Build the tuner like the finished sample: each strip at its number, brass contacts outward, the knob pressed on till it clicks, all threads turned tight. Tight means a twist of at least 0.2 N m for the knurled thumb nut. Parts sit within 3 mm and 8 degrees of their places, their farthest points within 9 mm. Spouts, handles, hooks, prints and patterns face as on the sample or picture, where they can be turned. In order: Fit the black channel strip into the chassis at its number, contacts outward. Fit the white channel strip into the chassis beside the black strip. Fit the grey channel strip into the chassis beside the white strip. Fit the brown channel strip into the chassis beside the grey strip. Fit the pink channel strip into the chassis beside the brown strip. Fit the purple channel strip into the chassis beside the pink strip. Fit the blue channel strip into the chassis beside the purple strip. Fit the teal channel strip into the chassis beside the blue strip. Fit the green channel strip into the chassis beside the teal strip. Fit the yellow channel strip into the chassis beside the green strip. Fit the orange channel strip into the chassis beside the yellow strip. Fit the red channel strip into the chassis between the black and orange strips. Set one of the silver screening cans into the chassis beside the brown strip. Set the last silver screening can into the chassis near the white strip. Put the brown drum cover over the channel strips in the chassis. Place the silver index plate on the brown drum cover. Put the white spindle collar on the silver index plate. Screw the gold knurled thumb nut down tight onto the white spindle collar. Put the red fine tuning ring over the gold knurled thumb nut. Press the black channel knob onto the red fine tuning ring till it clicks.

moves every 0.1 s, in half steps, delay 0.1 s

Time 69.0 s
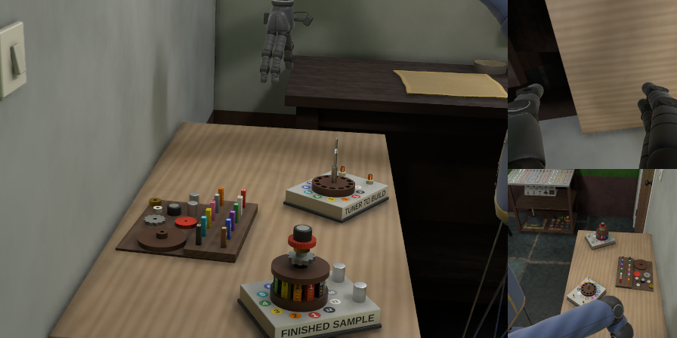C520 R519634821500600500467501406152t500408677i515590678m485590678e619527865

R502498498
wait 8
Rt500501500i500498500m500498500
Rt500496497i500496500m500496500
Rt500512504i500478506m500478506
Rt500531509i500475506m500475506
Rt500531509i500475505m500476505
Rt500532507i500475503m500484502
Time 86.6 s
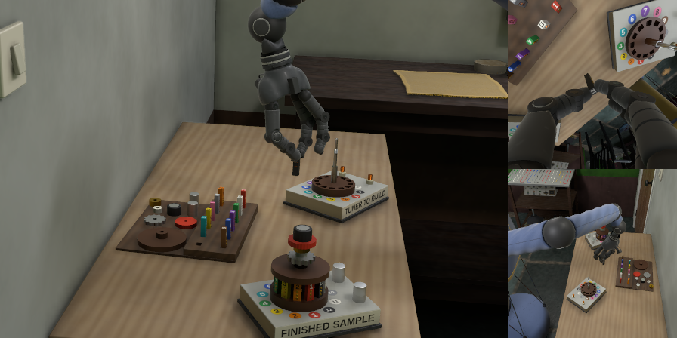C520 R525639660528596489584481550015t500488676i515512678m485539678e575523748

R565498543500570498500
R567500545500572498500e560550631
R569502547500574498500e570546627
R573502549500578498500e575550621
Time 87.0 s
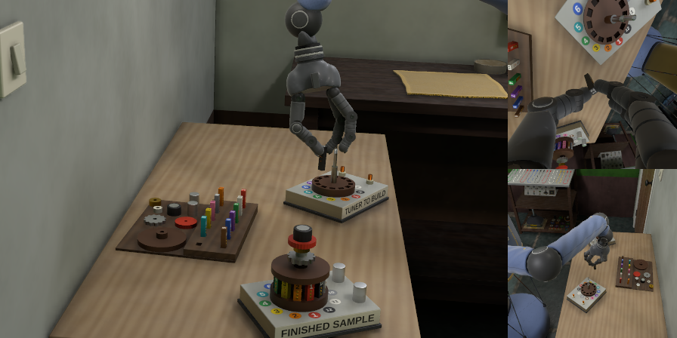C520 R539639669519596477598481501015t500488676i515512678m485539678e587533777

R575506553500580498500e583548615
R573510555498576498500e585542599
R567514557498560498500
R553520553500540498500
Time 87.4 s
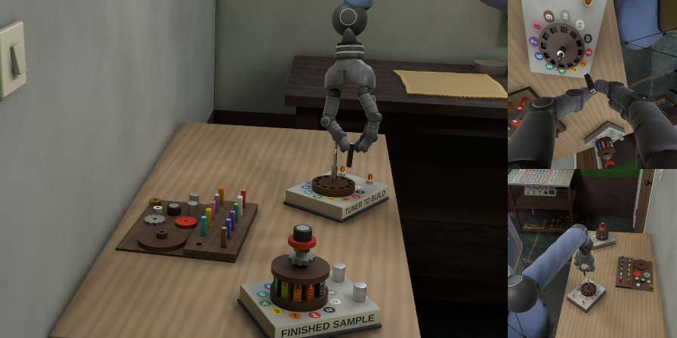C520 R554641681502595470582481446015t500488676i515512678m485539678e605542801

R528526540502520498500
R506528526
R492524514500502498500
R490514506
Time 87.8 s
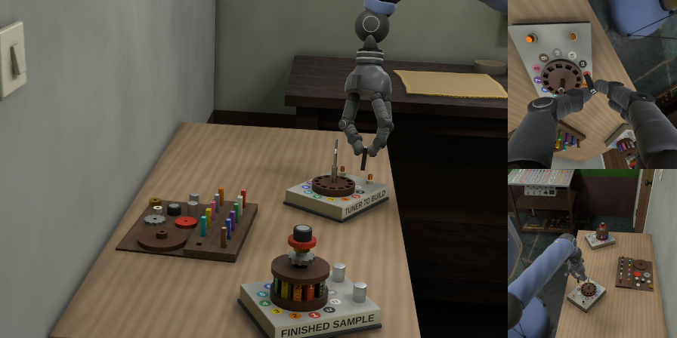C520 R561646690497595470570481431015t500488676i515512678m485539678e615548810

R496504500
hold
hold
hold
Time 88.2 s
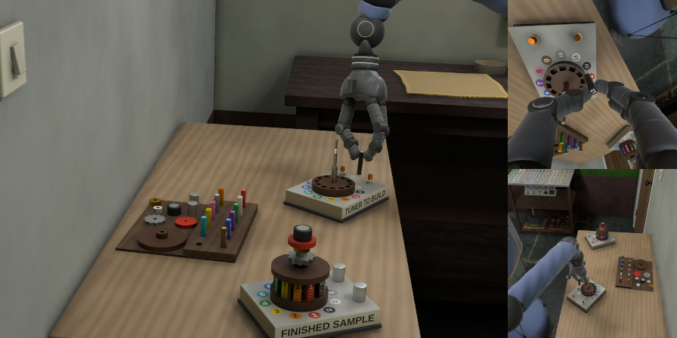C520 R560649691497595470569480431015t500488676i515512678m485539678e615550811

hold
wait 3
R498504498
R494510498502498498500
R490512498
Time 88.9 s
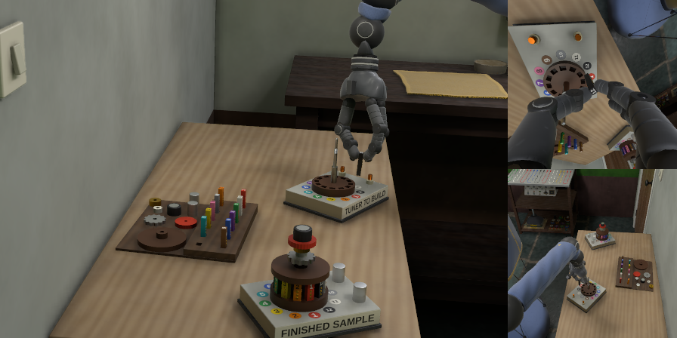C520 R559650691498595470570480431015t500488676i515512678m485539678e614550811

R486510500502498496500e490502494
R486508500502498496500e490500494
R488508500502498496500e490502494
R490512500e492506496
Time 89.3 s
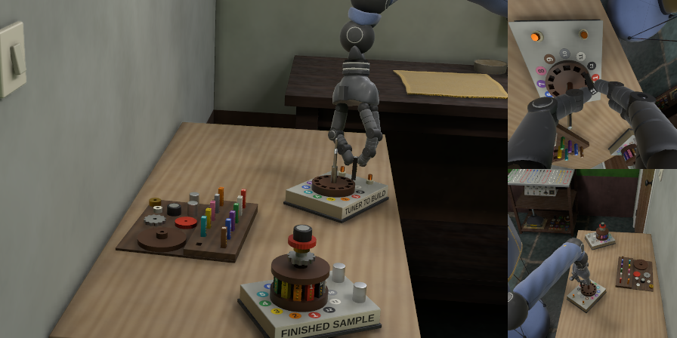C520 R556652691501596471570479432015t500488676i515512678m485539678e611550809

R494514500500500498500
R498516498
R500516498
R502516498
